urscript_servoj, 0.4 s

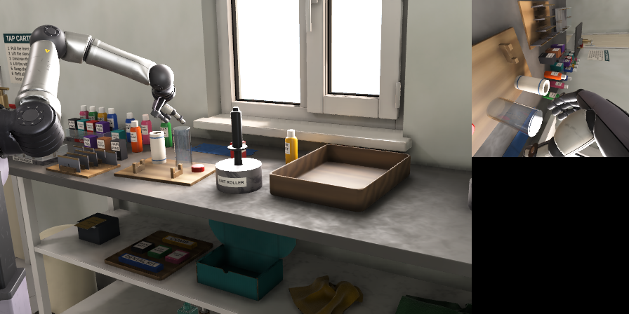R joints 130 -6 -68 109 -72 70 17, 470 -447 169, 39 -51 -77, 77 64 -4, 62, tips 13 1 105, 18 76 105, 3 77 106, -11 77 103. Torso joints 729. Base. Camera -1156 -516 509, 96 -7 -28, -8 -100 -4
servoj([2.2720, -0.1084, -1.1804, 1.8940, -1.2502, 1.2272, 0.3032])
rq_move(57)
set_thumb([0.013, 0.001, 0.105])
set_index([0.018, 0.076, 0.105])
set_middle([0.003, 0.077, 0.106])
set_ring([-0.011, 0.077, 0.103])
set_torso([0.729])
set_base([0.000, 0.000, 0.0000])

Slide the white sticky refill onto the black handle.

servoj([2.1850, -0.1014, -1.0491, 1.6500, -1.3344, 1.2757, 0.4469])
set_thumb([0.013, 0.001, 0.104])
set_ring([-0.010, 0.077, 0.103])
set_base([0.000, 0.000, -0.0002])
